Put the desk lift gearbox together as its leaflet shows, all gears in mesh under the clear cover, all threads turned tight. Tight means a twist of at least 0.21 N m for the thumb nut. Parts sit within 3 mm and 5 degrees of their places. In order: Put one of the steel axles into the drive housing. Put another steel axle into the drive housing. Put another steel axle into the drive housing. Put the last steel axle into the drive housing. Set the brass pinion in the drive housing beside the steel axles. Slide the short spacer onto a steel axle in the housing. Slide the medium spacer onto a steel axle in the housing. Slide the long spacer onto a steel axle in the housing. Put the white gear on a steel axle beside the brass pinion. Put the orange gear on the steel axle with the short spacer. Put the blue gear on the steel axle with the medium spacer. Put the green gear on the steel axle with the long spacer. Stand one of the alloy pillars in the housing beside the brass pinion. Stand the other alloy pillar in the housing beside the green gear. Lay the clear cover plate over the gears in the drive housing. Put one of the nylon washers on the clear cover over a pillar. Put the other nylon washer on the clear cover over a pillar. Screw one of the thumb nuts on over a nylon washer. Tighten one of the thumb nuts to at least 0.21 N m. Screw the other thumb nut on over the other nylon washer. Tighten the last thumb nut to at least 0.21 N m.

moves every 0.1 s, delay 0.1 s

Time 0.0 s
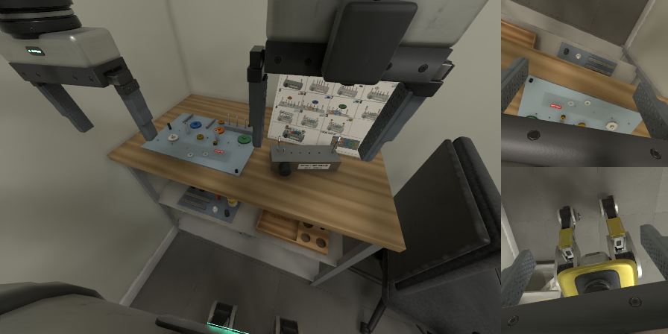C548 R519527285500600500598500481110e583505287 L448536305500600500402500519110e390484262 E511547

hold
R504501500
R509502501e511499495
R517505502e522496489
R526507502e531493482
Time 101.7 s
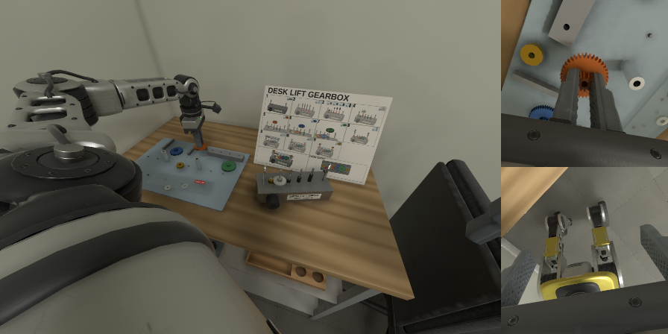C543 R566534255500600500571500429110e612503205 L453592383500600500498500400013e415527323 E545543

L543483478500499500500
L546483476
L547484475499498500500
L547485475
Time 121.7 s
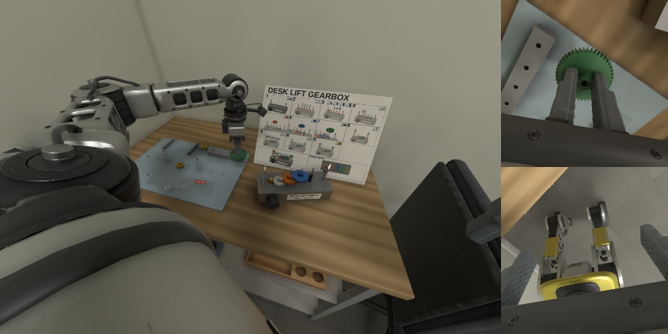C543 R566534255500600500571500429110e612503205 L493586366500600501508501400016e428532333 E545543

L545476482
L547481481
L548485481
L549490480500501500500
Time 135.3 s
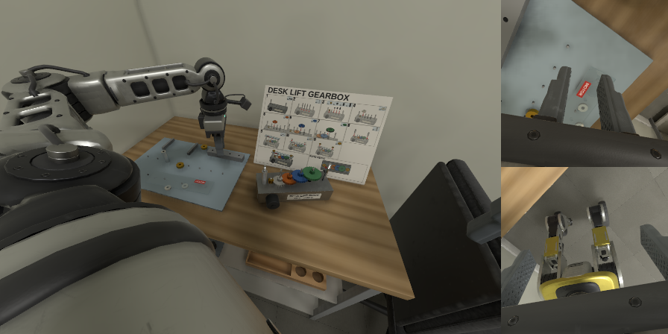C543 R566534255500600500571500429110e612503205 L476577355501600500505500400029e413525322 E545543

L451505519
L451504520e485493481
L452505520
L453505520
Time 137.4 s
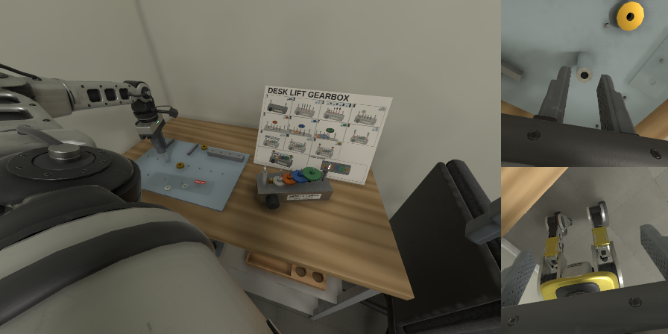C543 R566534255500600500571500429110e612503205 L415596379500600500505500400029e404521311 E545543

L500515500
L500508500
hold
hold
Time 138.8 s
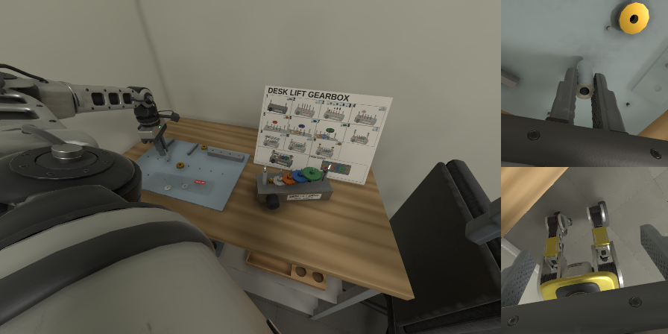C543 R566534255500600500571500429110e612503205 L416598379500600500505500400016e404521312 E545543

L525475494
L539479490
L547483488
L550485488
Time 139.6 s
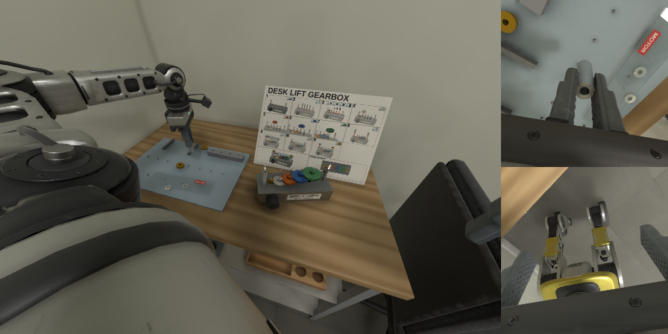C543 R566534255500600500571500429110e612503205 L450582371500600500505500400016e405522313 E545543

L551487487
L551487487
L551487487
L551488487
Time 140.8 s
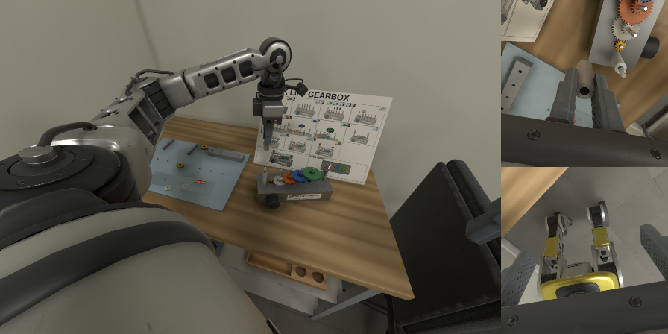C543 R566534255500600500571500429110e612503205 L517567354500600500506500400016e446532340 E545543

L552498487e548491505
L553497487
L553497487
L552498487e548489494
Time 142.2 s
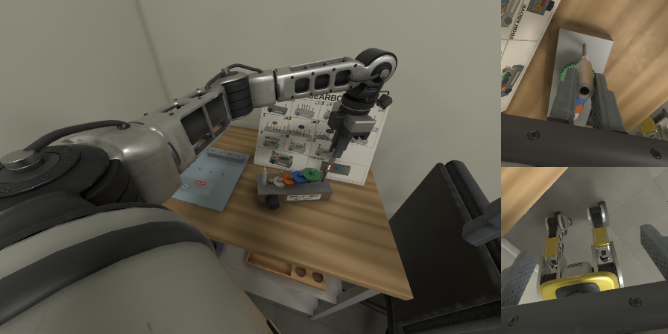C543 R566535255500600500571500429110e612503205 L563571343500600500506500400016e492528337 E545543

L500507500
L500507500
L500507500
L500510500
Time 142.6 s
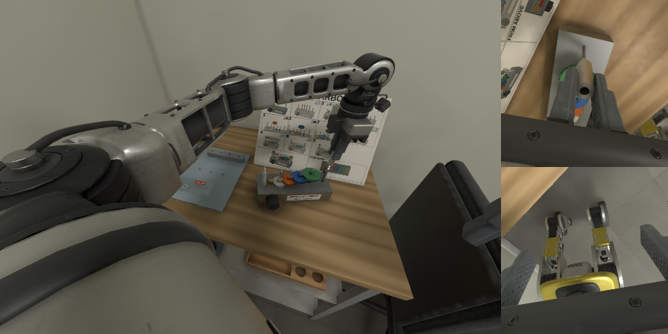C543 R566535255500600500571500429110e612503205 L563573343500600500505500400016e492529337 E545543

L500514500
L500517500
L500519500
L500521500
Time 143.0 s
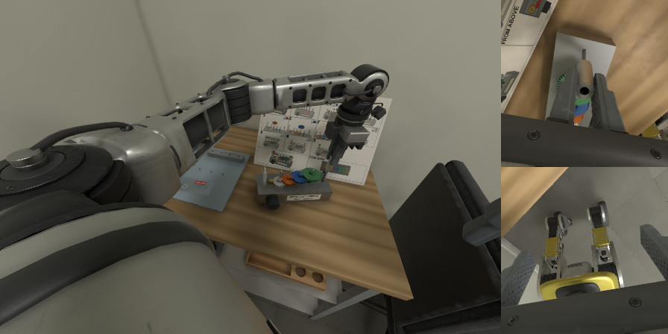C543 R566535255500600500571500429110e612503205 L563579343500600500506500400016e491532337 E545543

L500521501
L500520501
L500519500
L500516500
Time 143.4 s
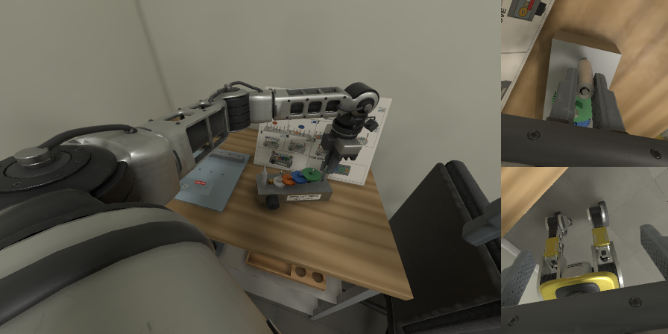C543 R566535255500600500571500429110e612503205 L563588343500600500506500400016e491536337 E545543

L500511500
L500505500
hold
hold
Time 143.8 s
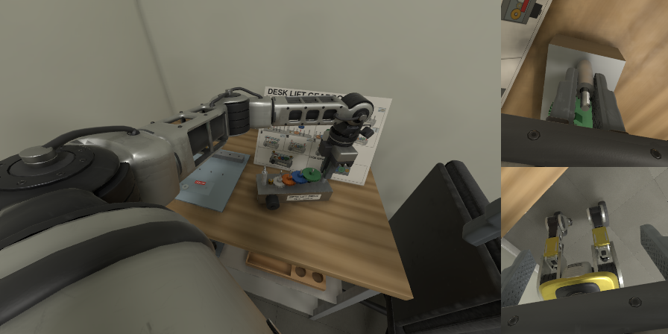C543 R566535255500600500571500429110e612503205 L563592343500600500506500400016e491538337 E545543

L500502500500500500510
hold
hold
hold
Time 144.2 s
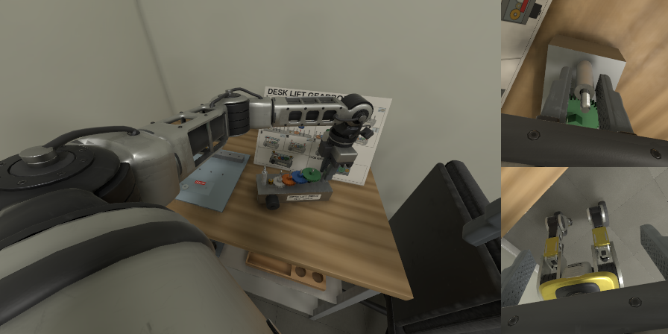C543 R566535255500600500571500429110e612503205 L563593343500600500506500400026e491538337 E545543

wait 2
L500491500
L500481500
L500471500
L497467500500499500540
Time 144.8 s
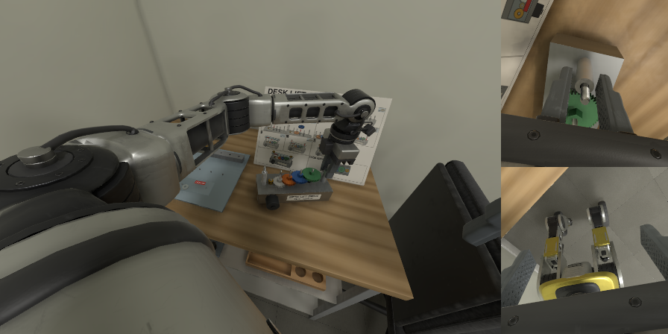C543 R566535255500600500571500429110e612503205 L563589343500600500506500400026e491536337 E545543

L486471500500493500500
L473479501500485500500
L459489502499475500500
L450496502499468501500
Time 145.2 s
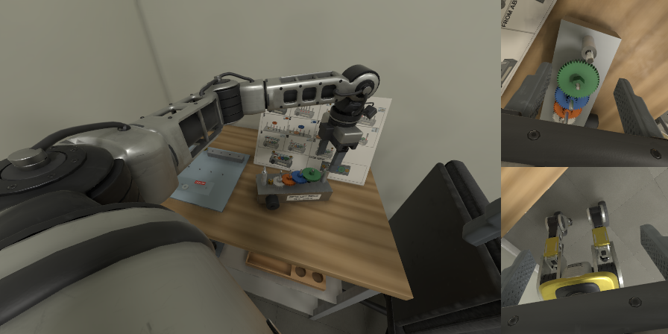C543 R566535255500600500571500429110e612503205 L557577343500600500516500401066e485532339 E545543

L445500501500464501500
L445501501500463500500
L445501501499463500500
L445501502499463501500
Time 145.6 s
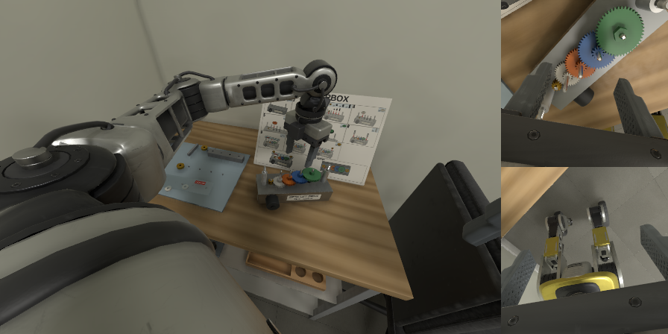C543 R566535255500600500571500429110e612503205 L534576344501600501562500422066e463532342 E545543

L445501501499462501500
L445502501500462501500
L445503501500463501500
L445505502499463500500
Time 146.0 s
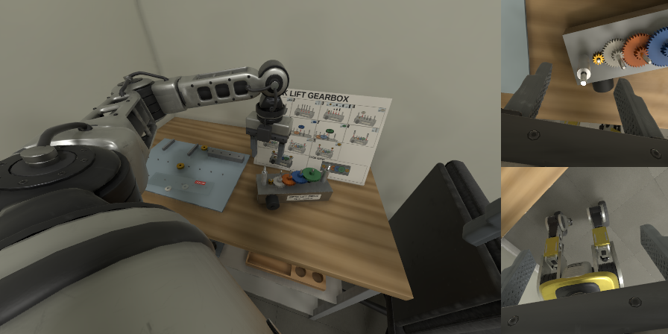C543 R566535255500600500571500429110e612503205 L511576344500600501594500467066e439531338 E545543

L445508502499463500500
L446510501500464500500
L447512501500464501500e458490466
L448513501499463501500e462492464
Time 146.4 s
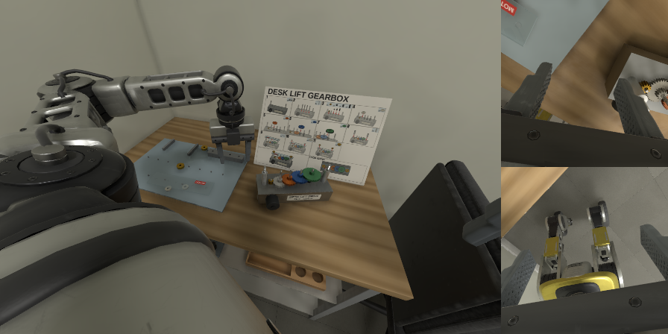C543 R566535255500600500571500429110e612503205 L487580345501600500598499521066e417527325 E545543

L448514502499463500500e468491463
L448514502500463500500e471488461
L448516501500464501500e475489462
L450518501500465501500
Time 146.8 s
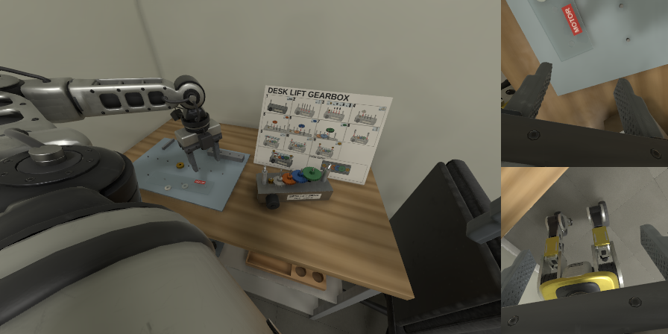C543 R566534255500600500571500429110e612503205 L465585345501600500571500570066e403522309 E545543

L455521502500466500500
L461523501500470500500
L474522501500482501500
L487519501500494501500
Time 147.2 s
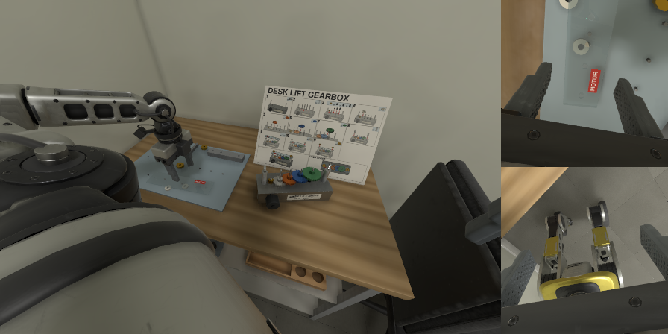C543 R566534255500600500571500429110e612503205 L445594346501600500529500596066e396518297 E545543

L496511500
hold
hold
L500500500
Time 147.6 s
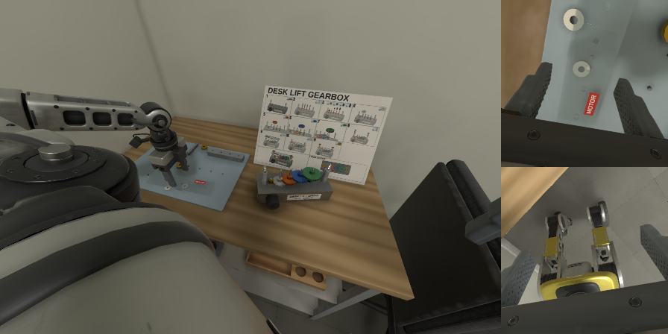C543 R566534255500600500571500429110e612503205 L441599346500600500524500597066e396518296 E545543

L500501501
L498506502501500499500
L496511504
L493517505502499500500
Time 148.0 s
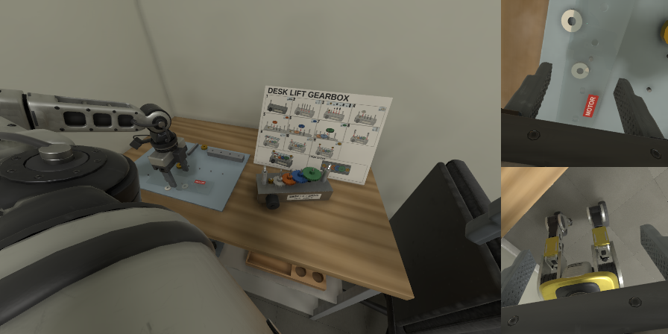C543 R566534255500600500571500429110e612503205 L441601346501600500524499597066e396518296 E545543

L493520506502499500500
L495518504
L498513501e500505502
L500507500e500504501
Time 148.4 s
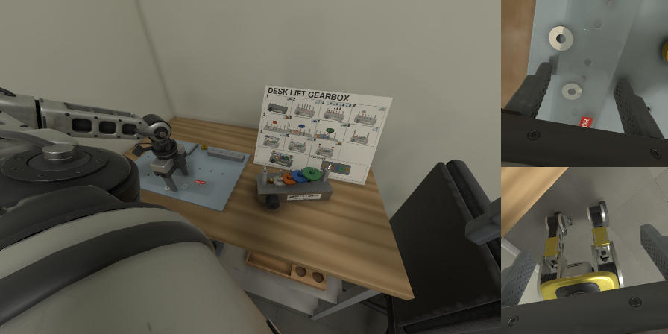C543 R566534255500600500571500429110e612503205 L439608348501600502523498597066e397518299 E545543

hold
hold
L500500500500500500460
L500500500500500500460
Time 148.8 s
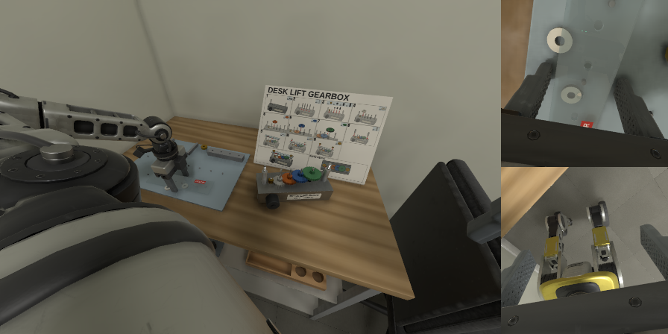C543 R566534255500600500571500429110e612503205 L439609348501600502523498597066e397519299 E545543

L500500500500500500460
L500500499500500500490
L500500499500500500490
L500500500500500500490
hold
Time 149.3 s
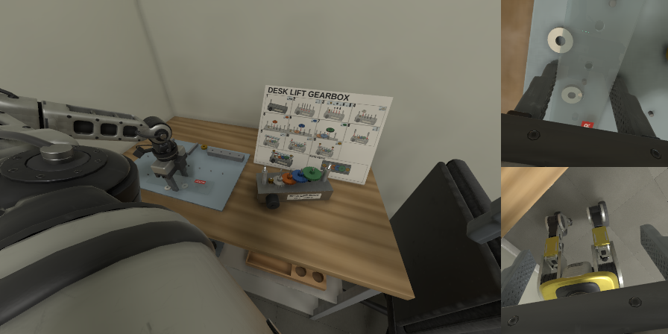C543 R566534255500600500571500429110e612503205 L439609348501600502523497597055e397519299 E545543

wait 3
L500492500
L500482500
L504471500500503500500
L509466499500507500500
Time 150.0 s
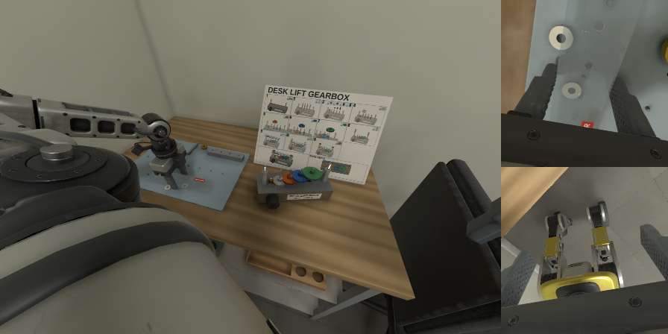C543 R566534255500600500571500429110e612503205 L439605348501600502523497597055e397518297 E545543

L516468499500516500500
L523472498500525500500e501504504
L527475498499529500500
L529477498499529500500
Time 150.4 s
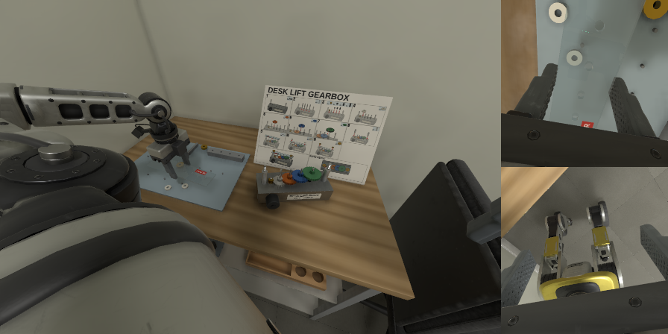C543 R566534255500600500571500429110e612503205 L445592348501600502544497590055e396518296 E545543

L529478498500529500500
L529478498500530500500
L530480498500530500500
L532483498500529500500
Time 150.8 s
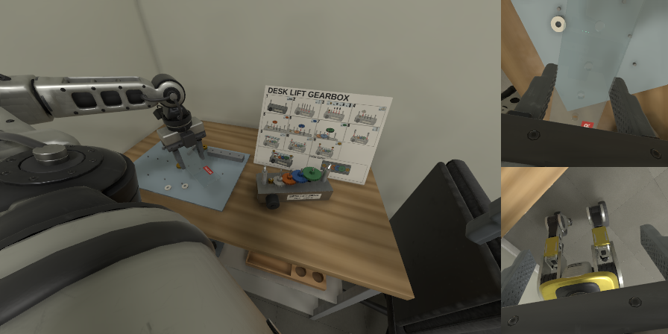C543 R566534255500600500571500429110e612503205 L457582347502600501579498562055e399520303 E545543

L533485498500529500500
L534487497499529500500
L535490497500529500500
L535493498500529500500
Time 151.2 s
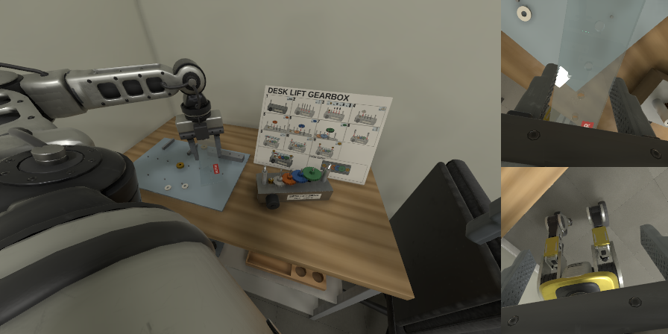C543 R566534255500600500571500429110e612503205 L472575346502600500598498522055e406523314 E545543

L536496498500529500500
L536497498500529500500
L536499497500529500500
L537499497500529500500
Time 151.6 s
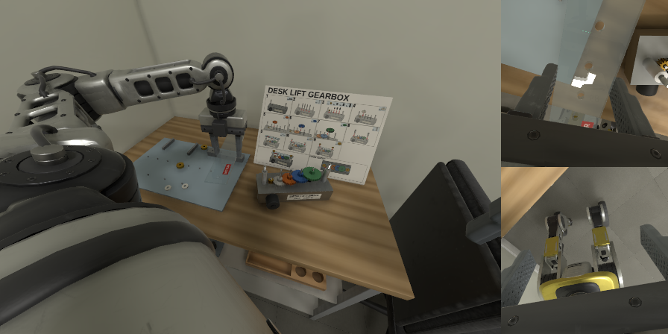C543 R566534255500600500571500429110e612503205 L487573345501600499598499478055e418527326 E545543

L537500498501529500500e532504521
L536500498501529500500
L536499497500529500500
L536500497500530500500
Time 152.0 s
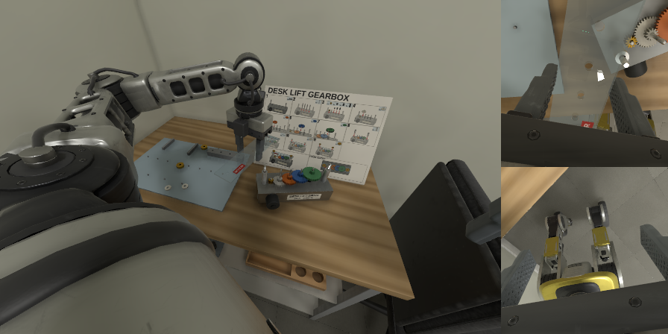C543 R566534255500600500571500429110e612503205 L503573344500600500579500438055e432529335 E545543

L536500498500530499500
L536500498500529499500
L536500497501529500500
L536500497501529500500
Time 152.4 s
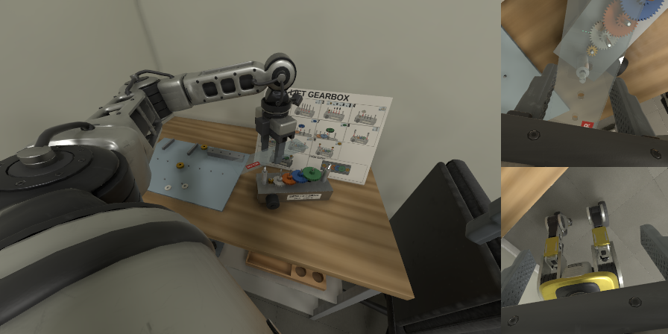C543 R566534255500600500571500429110e612503205 L519573343500600499544499410055e448531340 E545543

L536502497501525500500
L534506498500519499500
L525511499500511499500
L513514499
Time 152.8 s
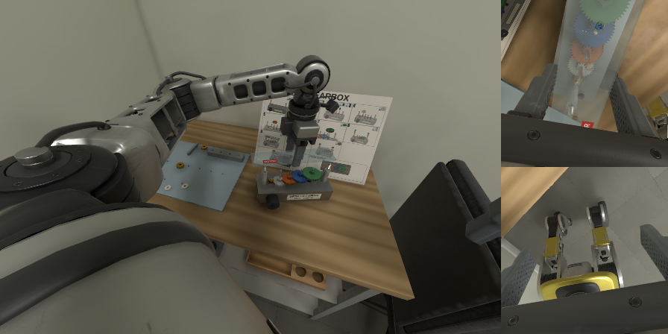C543 R566534255500600500571500429110e612503205 L534574342500600500509500400055e463533342 E545543

L505510499
hold
hold
hold
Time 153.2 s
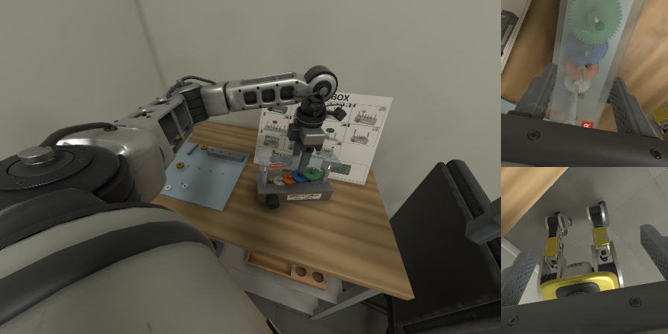C543 R566534255500600500571500429110e612503205 L538578341500600500506500400055e466534342 E545543

L499503500
L500507500
L500508500
L500507500
L500508500
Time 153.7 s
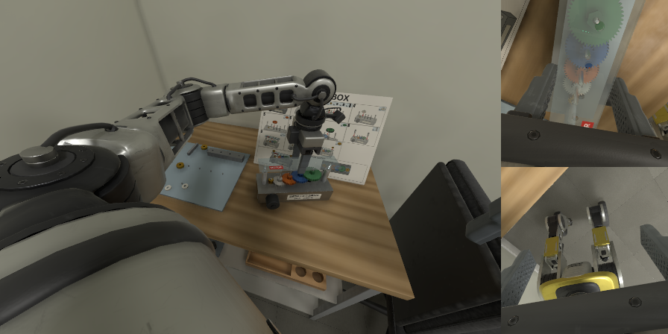C543 R566534255500600500571500429110e612503205 L538581341500600500506500400055e466535342 E545543

L500509500
L500509500
L500508500
L500508500
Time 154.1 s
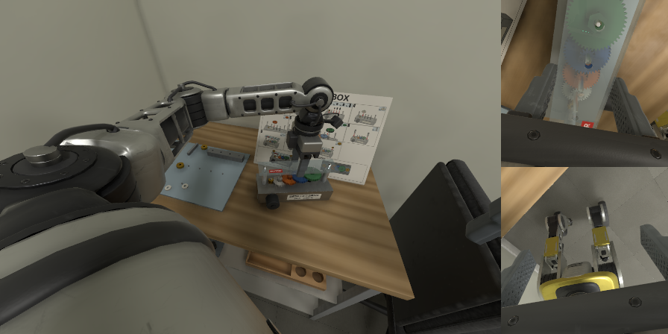C543 R566534255500600500571500429110e612503205 L538584341500600500506500400055e466537342 E545543

L500506500
L500503500
L500501500
hold
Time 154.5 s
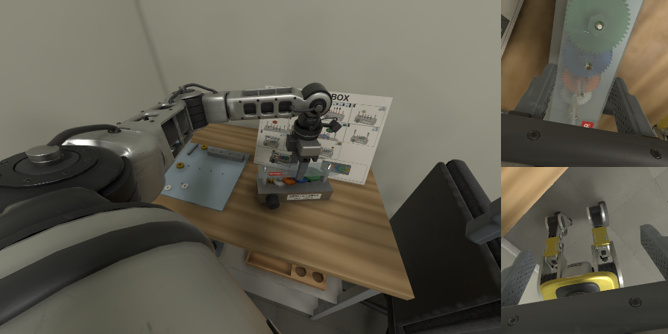C543 R566534255500600500571500429110e612503205 L538587341500600500506500400055e466538342 E545543

hold
L500501500500500500510
L500501500500500500509
hold
hold
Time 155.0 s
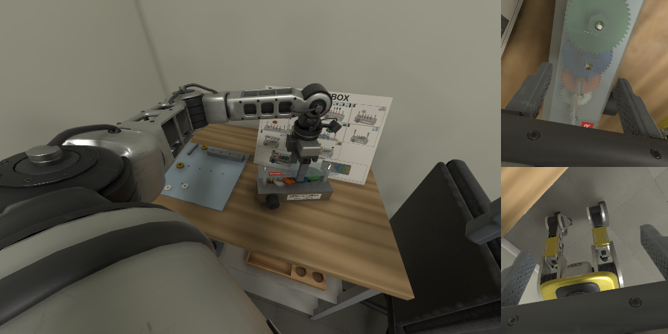C543 R566534255500600500571500429110e612503205 L538587341500600500506500400064e466538341 E545543

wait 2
L500491500
L499482500
L493474501500501500500
L484473501500502500464
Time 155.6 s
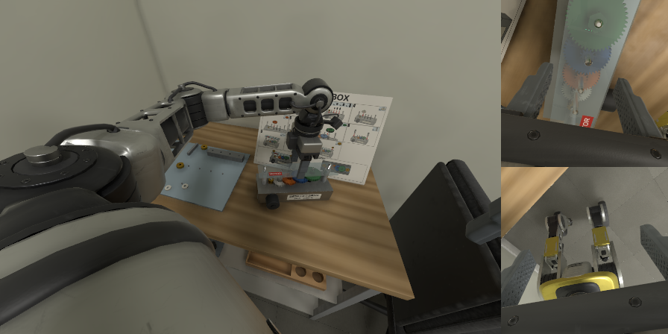C543 R566534255500600500571500429110e612503205 L538583341500600500506500400064e466536342 E545543

L469481502500503500500
L455493501500504500500
L447499502500505500500
L445501502500506500500
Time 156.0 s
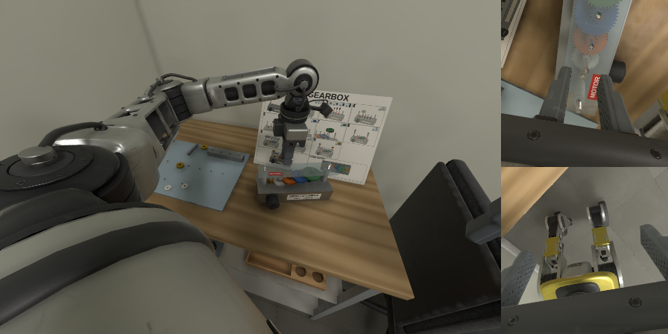C543 R566534255500600500571500429110e612503205 L525575342500600500501500400028e454533341 E545543

L445503502499506501500
L445505502499506501500
L446507502500506500500
L446509502500506500500
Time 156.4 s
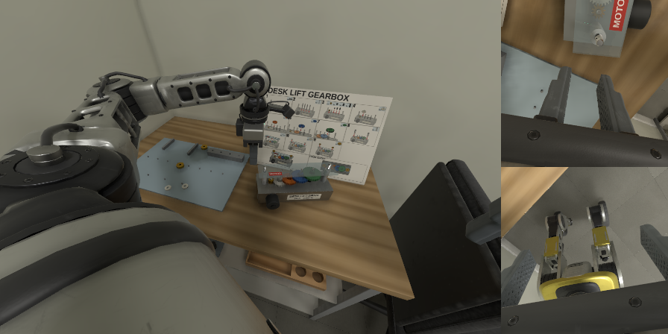C543 R566534255500600500571500429110e612503205 L501576343500600500493500400028e430530334 E545543

L446512502500506501500
L446514502500506501500
L447515502500506500500e463486460
L447515502499506500500
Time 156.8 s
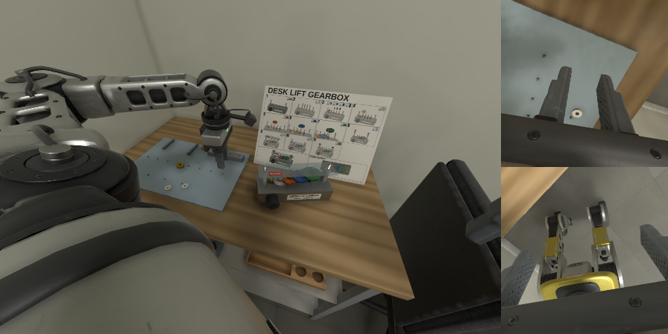C543 R566534255500600500571500429110e612503205 L478581344500600501483501401028e410524319 E545543

L448516502500505500500
L450517502500505500500
L455521501500506501500
L461524501500505501500
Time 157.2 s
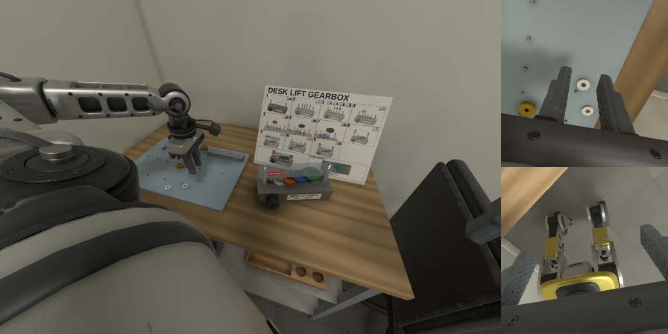C543 R566534255500600500571500429110e612503205 L455588344501600500475500403028e399518302 E545543

L474523501500503500500
L487518501e499502498
L495511500
hold
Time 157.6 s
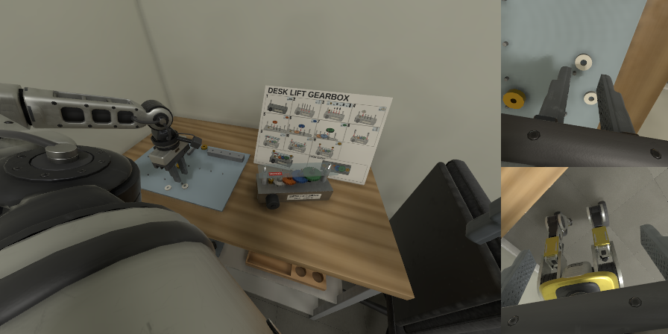C543 R566534255500600500571500429110e612503205 L444598345500600500470500404028e397516297 E545543

L500500500
hold
hold
hold
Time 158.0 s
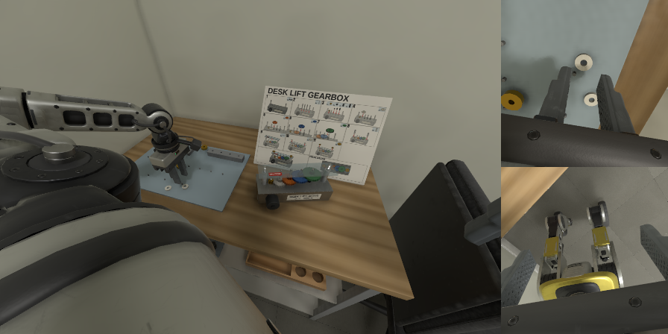C543 R566535255500600500571500429110e612503205 L443599345500600500470500404028e396517297 E545543

L501506500
L501513500
L500519501500501500500
L500522500
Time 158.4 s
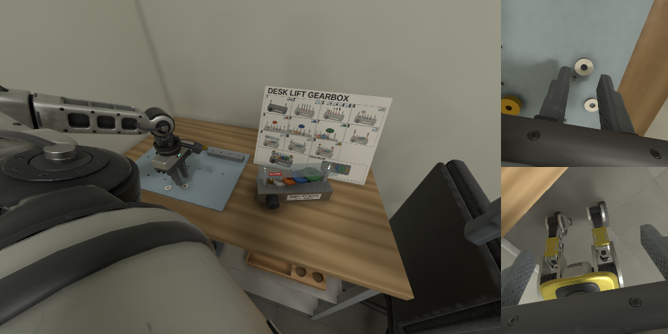C543 R566535255500600500571500429110e612503205 L443603345500600500470500405028e397517298 E545543

L500519500
L500513500
L500507500
L500502500
